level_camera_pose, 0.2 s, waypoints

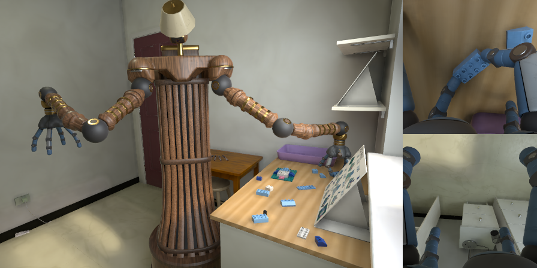R -800 279 1190, 0 100 0, 26 0 -97, 195, tips 0 -110 179, 109 0 179, 0 109 179, -109 0 179. L 826 541 1328, 0 100 0, -96 0 -30, 57, tips 0 39 178, 131 0 169, 1 -38 178, -130 0 169. Base. Camera 566, -1 20 98, 100 4 0
R300570547500600500526500403195t500500500i500500500m500500500r500500500 L707635582500600500404500470057t500500500i500500500m500500500r500500500 B500500500

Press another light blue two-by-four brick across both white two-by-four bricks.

L707635582500600500404500470042t500476489i492500505m500533483r508500505
